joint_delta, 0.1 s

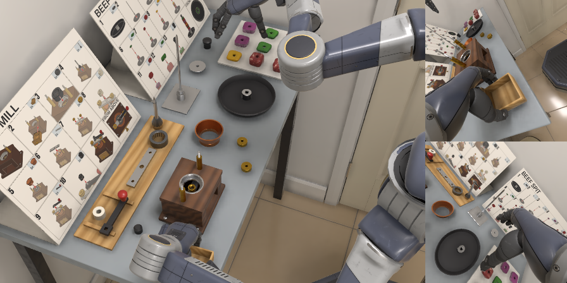R joints -23 79 83 90 -42 -93 -82, 553 -299 212, 0 0 -100, 94 34 0, 96, tips 15 -12 123, 21 106 124, 4 106 125, -13 107 122, -28 104 102. L joints 60 47 -75 72 82 -81 -82, 467 244 32, 0 0 -100, -8 100 0, 64, tips 15 -8 124, 24 -87 125, 6 -88 125, -10 -40 60, -21 -40 54. Torso joints 681. Base. Camera 188 747 1127, 25 -59 -77, -92 -38 -1

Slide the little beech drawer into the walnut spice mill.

R500499501500501500499500t500500500 L508518497527513495533485t501485499i499508500m500508499r500499498l500500499 B500500500
